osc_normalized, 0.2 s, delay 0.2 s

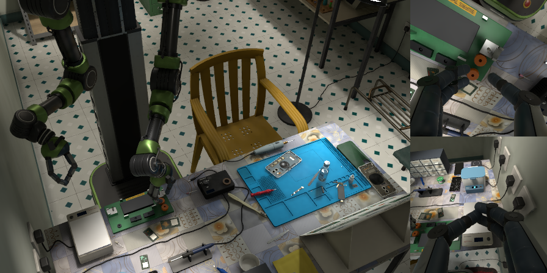R 451 -336 265, 82 0 -58, 0 -100 0, 0, tips 0 -3 140, 12 3 145, -12 2 145. L 501 -24 76, 2 -2 -100, -37 93 -3, 28, tips 0 23 145, 12 -22 146, -12 -22 147. Base. Camera 1450 -313 1398, -63 31 -72, 42 91 1

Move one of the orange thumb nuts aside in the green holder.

[0.000, 0.000, 0.000, 0.000, 0.000, 0.000, 1.00, 0.000, 0.119, -0.065, 0.000, -0.099, -0.054, 0.000, -0.099, -0.054, 0.002, -0.001, 0.002, -0.002, -0.004, -0.003, 0.56, 0.000, 0.000, 0.000, 0.000, 0.000, 0.000, 0.000, 0.000, 0.000, 0.000, 0.000, 0.000]
